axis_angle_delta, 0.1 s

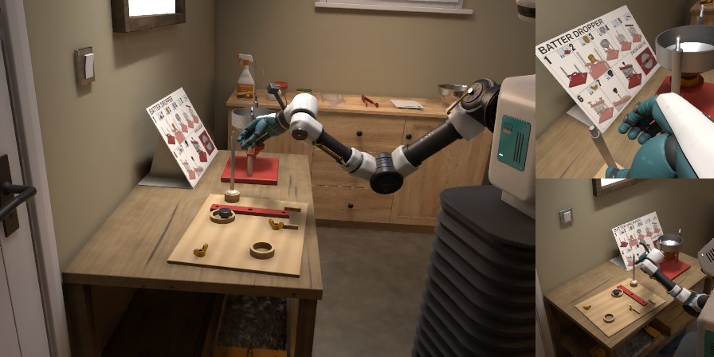R 610 -492 200, 72 0 -69, 0 -100 0, 42, tips 15 18 125, 21 75 125, 4 75 125, -13 76 122, -27 78 109. Base. Camera 838 821 595, -21 -91 -36, -98 21 5

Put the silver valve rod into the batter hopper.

position: 1.8 0.0 -0.7; rotation: -0.59 -0.79 -0.14 0.1; gripper: 3.9; thumb: 0.0 0.3 0.0; index: 0.0 -0.2 0.0; middle: 0.0 -0.2 0.0; ring: 0.0 -0.3 0.0; little: 0.0 -0.3 0.0
base: 0.0 0.0 0.0
